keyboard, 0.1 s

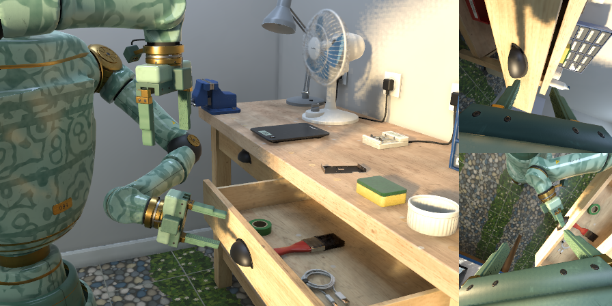R -114 202 795, 0 100 0, 42 0 91, 110. L -31 441 875, 97 23 -12, 23 -97 1, 60. Camera 548, 0 30 96, 100 1 0

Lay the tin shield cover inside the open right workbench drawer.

L> d1 r17 w1 j4
